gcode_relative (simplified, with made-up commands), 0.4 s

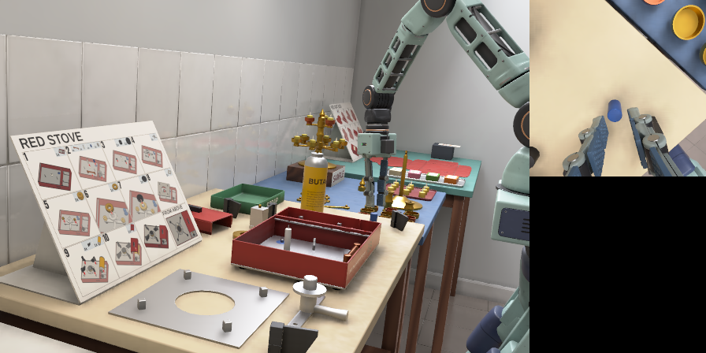R 405 -226 892, -11 8 -99, -56 -83 -1, 28. Base. Camera 110 1331 1236, 37 -91 -19, -92 -39 8

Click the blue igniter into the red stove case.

G91 G1 X-0.4 Y3.8 Z-17.2 A-0.5 B-0.1 C0.0 S36.6
